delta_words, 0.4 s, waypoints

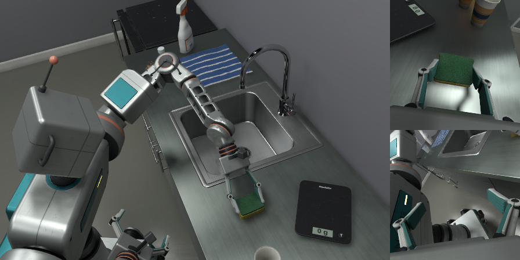R -255 957 595, 6 48 87, 81 49 -32, 144. L 71 1059 720, 29 65 -70, -93 0 -38, 78. Camera 1994, -7 69 72, 99 11 0

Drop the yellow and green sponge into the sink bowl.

R right 0 open 1 L up 15 tipaway 0 close 1
